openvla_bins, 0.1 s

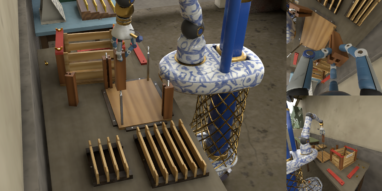R -88 -167 1546, -8 78 62, -96 11 -27, 28, tips 0 -15 144, 23 10 147, -23 10 146. Base. Camera 1953, 0 -80 -59

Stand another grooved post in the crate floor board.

128 129 129 128 128 128 22 128 128 128 128 128 128 128 128 128 128 128 128
